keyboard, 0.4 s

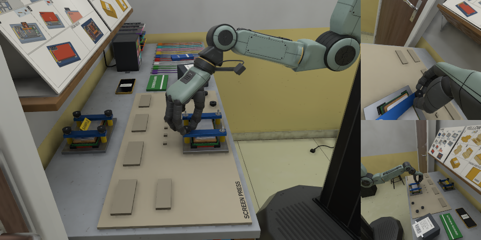R 4 429 705, -2 100 -1, -86 -2 -51, 21, tips 19 36 149, 30 76 150, 8 76 150, -14 49 79. Base. Camera 504, -2 50 87, 100 3 0

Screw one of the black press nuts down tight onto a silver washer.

> x18 thumb 2 15 -5 index 0 -6 -2 middle 0 -7 -3
